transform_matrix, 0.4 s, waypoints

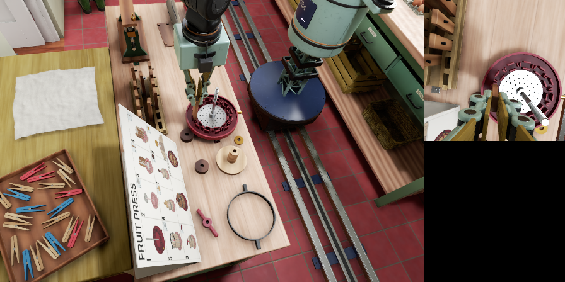R 736 438 154, 0 0 -100, -100 0 0, 9. Camera 889 945 816, -21 -45 -87, -96 25 11
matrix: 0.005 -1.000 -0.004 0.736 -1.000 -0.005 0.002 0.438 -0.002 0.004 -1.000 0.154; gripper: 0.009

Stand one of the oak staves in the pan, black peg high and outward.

matrix: 0.005 -1.000 -0.003 0.736 -1.000 -0.005 -0.001 0.438 0.001 0.003 -1.000 0.145; gripper: 0.000
